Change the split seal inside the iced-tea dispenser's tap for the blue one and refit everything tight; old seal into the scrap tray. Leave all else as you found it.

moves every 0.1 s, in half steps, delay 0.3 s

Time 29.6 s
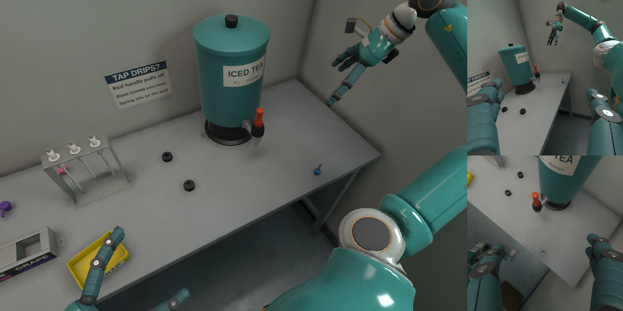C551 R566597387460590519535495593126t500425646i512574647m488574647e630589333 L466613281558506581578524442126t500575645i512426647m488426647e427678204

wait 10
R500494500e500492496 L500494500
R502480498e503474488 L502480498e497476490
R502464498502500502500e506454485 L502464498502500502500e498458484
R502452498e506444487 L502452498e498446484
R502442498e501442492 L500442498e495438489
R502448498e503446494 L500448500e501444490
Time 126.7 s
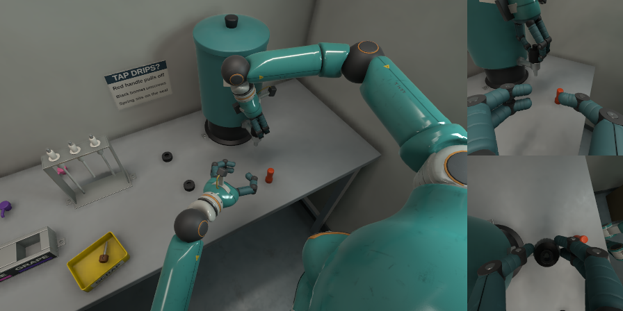C551 R523648398533594511532500405036t500473645i512522646m488530647e578586389 L512651360550528582585500448036t500527630i512474630m488474631e470658243

R524430505500488500500t500497501i500504500e527440495 L557542533498508502500
R551442510500474500500m500499500e556454500 L536540520
R575458515500460498500e584468504 L515534508500502500500
R589468516500452498500e600478501 L504520502
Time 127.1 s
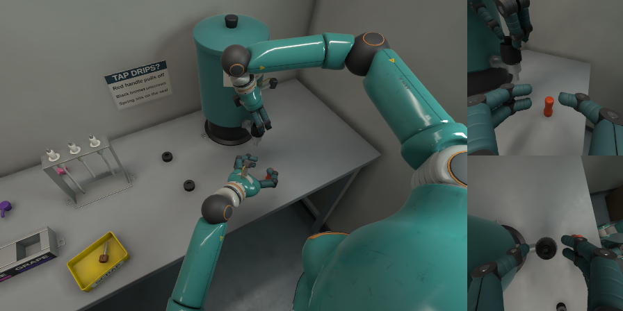C551 R524637398532594513535501406052t500466645i512535646m488535646e581576388 L527659369556530577581500441036t500527630i512474630m488474631e477659254

R589470516500452498500e607478494
R573478514500462498500
R549486510500474498500 L500500500
R524494505500486498500
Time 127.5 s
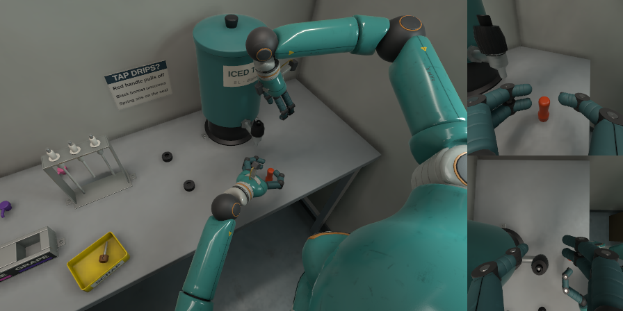C551 R540628402528593522561501421053t500464646i512535646m488534646e601570388 L531665371557530576580500440036t500527630i512474630m488474631e479660255

R508498501
hold
hold
L506516505
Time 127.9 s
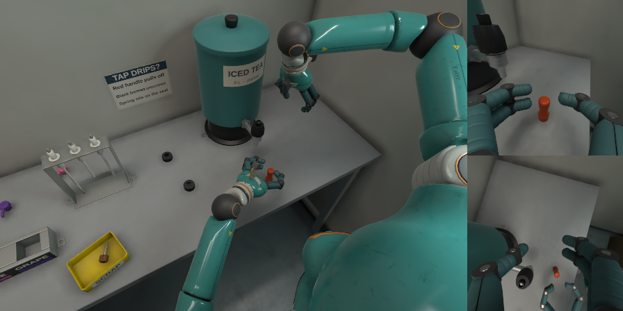C551 R549625403524593527574501433053t500464646i512535646m488534646e610569387 L531665371557530577580500440036t500527630i512474630m488474631e479660255

L511534511498500502500
L513544514e521508510
L512544515t500494500i500504500m500504500e523508509
L511542513t500493500i500505500m500505500e519506508
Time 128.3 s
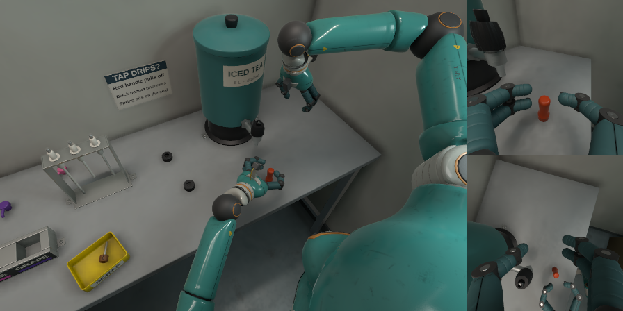C551 R549625403524593527574500433053t500464646i512535646m488534646e610569387 L531667371557530576580500440036t500527630i512474630m488474631e480660255

L509532511m500505500e515502508
L506520505i500505500m500505500
Li500505500m500505500
Lt500499500i500505500m500505500
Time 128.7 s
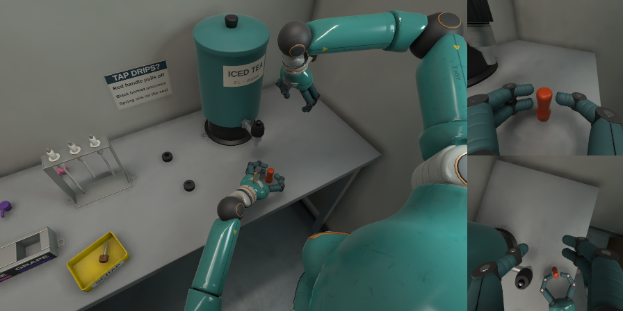C551 R549625403525593527574500433053t500464646i512535646m488534646e610569387 L534676375557531576580500440028t500522630i512477630m488477631e484661257

Lt500498500i500505500m500505500
Lt500497500i500505500m500505500
Lt500496500i500505500m500505500
Lt500501500i500499500m500505500
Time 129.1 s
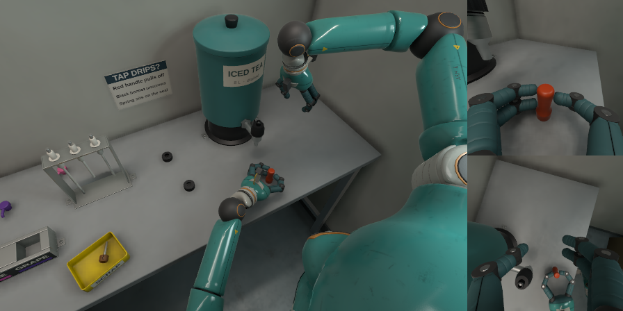C551 R549625403525593527574500432053t500464646i512535646m488534646e610569387 L534678375557531576580500440020t500520630i512483630m488483631e485661257

Lt500497497i500503498m500503498
Lt500489493i500509495m500508495
Lt500482489i500514492m500512492
L500496500t500482489i500515492m500513492
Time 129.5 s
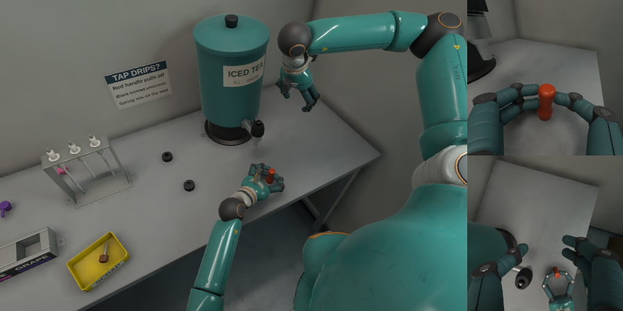C551 R549625403525593527574500432053t500464646i512535646m488534646e610569387 L534678375557531576580500440017t500520630i512485631m488486631e485661257

L498476500t500482490i500516492m500515492
L496452500500498500500
L496426502500496500500
L495406506500494500500
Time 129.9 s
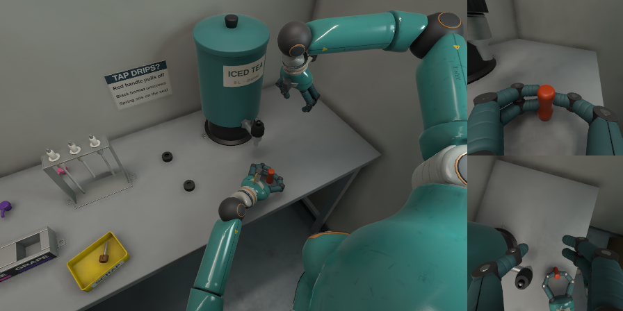C551 R549625403525593527574500433053t500464646i512535646m488534646e610569387 L534676375557531576580500440013t500517628i512486630m488487630e485661257

L493396509500494500500
L492394513500492500500e497480530
L490394515500492498500e500476536
L488396521500492498500
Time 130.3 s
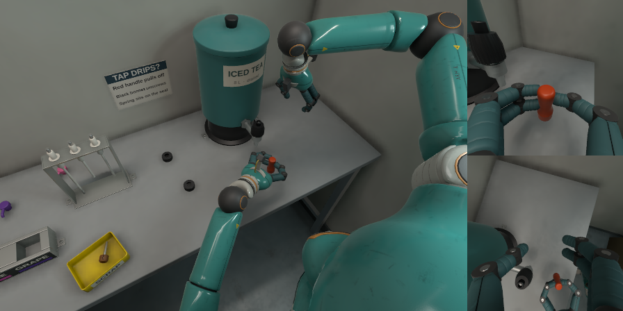C551 R549625403525593527574500432053t500464646i512535646m488534646e610569387 L533660375554531578582500443013t500516628i512487630m488487630e482659259

L484406536500490500500
L476424554500490500500
L470450569500490500500
L469476575500492500500
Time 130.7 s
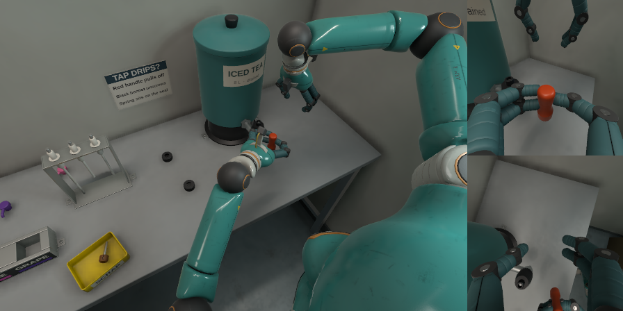C551 R549625403525593527574500432053t500464646i512535646m488534646e610569387 L531637380550531581585499448013t500516628i512487630m488487630e481653267

L475496564500494500500
L483504544502496500500
L491504523
L497502506500498500500
